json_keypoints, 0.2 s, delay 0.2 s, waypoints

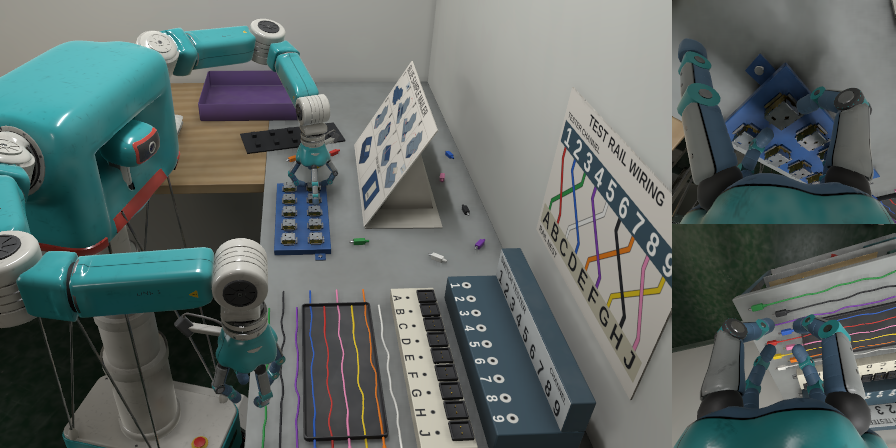R 523 -451 167, -1 0 -100, 68 73 0, 33, tips 0 -23 123, 22 0 123, 0 23 123, -23 0 123. L 413 318 28, 0 -1 -100, 95 32 0, 39, tips 0 26 111, 89 0 114, 0 -26 111, -88 0 114. Base. Camera 761 -992 870, -17 80 -58, 97 22 2
{"right": {"points": [524.1, -451.6, 286.9, 505.3, -470.3, 167.0, 541.2, -431.9, 166.9], "thumb": [0.0, -23.0, 123.4], "index": [22.2, 0.0, 123.2], "middle": [0.0, 23.0, 123.0], "ring": [-22.6, 0.0, 123.0]}, "left": {"points": [413.5, 318.3, 148.2, 441.1, 327.0, 28.0, 385.3, 308.0, 28.3], "thumb": [0.0, 26.3, 111.1], "index": [89.4, 0.0, 114.1], "middle": [0.0, -26.0, 111.0], "ring": [-88.3, 0.0, 114.4]}, "base": [0.0, 0.0, 0.000]}

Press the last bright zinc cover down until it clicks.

{"right": {"points": [524.0, -451.4, 286.7, 505.5, -470.1, 166.7, 541.2, -431.3, 166.7], "thumb": [0.0, -22.6, 123.4], "index": [22.0, 0.0, 123.0], "middle": [0.0, 23.2, 123.0], "ring": [-21.4, 0.0, 122.3]}, "left": {"points": [418.1, 319.9, 152.4, 445.8, 328.9, 32.3, 390.1, 309.3, 32.5], "thumb": [0.0, 26.6, 111.1], "index": [96.0, 0.0, 109.0], "middle": [0.0, -26.4, 110.9], "ring": [-95.7, 0.0, 109.0]}, "base": [-0.7, 0.1, 0.001]}
